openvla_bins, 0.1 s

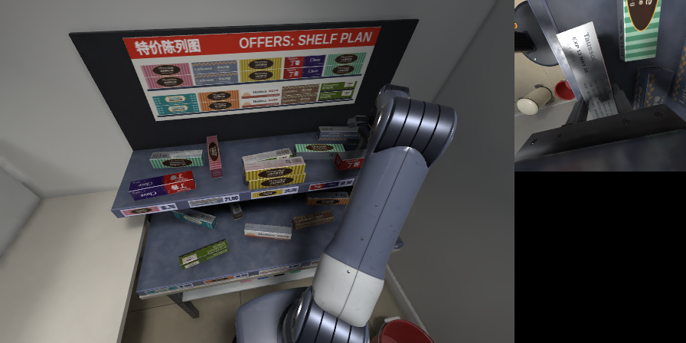R 385 -53 757, 0 70 71, -16 -71 69, 43. Base. Head -10 46. Camera 840, 0 -70 -72

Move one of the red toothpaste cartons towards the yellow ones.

111 131 124 128 128 128 77 128 128 128 128 128
